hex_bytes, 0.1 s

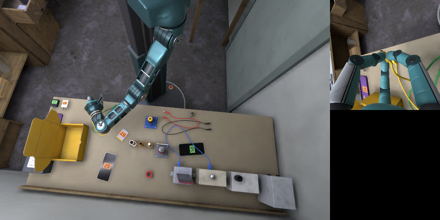R -435 967 356, -39 68 61, 37 73 -57, 4, tips 0 -8 150, 10 6 152, -11 6 152. Base. Camera 1072, 1 95 30, 100 -1 0

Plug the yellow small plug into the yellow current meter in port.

8047B67B5800800800FFF800800800800800800800800800800800800
